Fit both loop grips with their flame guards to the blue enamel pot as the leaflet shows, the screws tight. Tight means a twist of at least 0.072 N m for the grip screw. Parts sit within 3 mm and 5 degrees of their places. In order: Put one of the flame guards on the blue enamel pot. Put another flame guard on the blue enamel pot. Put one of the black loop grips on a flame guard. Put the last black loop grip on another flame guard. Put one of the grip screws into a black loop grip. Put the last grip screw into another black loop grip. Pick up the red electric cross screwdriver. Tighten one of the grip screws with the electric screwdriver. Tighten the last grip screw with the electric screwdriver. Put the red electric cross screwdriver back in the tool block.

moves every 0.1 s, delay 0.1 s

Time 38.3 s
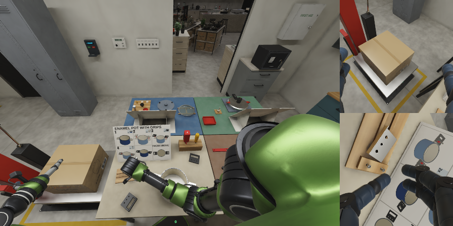C545 R443710330467581549444442559015t500483645i512516647m488516647e531660274 L356646302441553561572500570126t500575645i512426647m488426647e441660218

R479510501477524499500
R482510501477524498500
R485510501477524497500
R489509501478525496500
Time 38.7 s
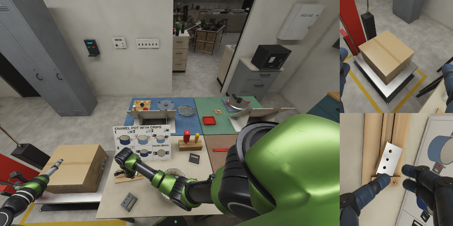C545 R436714330481593532466463586015t500483645i512516647m488516647e517656283 L357646301441553561572500570126t500575645i512426647m488426647e441660218

R492509500479525495500
R494508499480524494500
R496507498482521493500
R498505499485517494500
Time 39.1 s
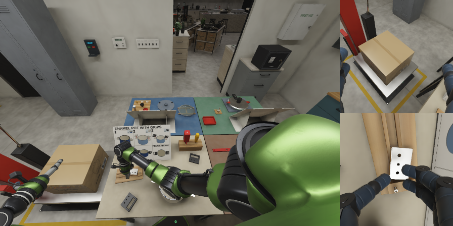C545 R433718330494599512492488599015t500483645i512516647m488516647e508650292 L357646301441553561572500570126t500575645i512426647m488426647e441660218

R500504499489513495500
R501502499
hold
R501499499
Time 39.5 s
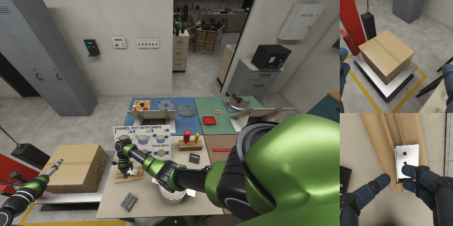C545 R432720329500600500506500600015t500483645i512516647m488516647e503646297 L357646301441553561572500570126t500575645i512426647m488426647e441660218

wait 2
R502509500500501500500
R502519500
R503529500
R502531500500501501500
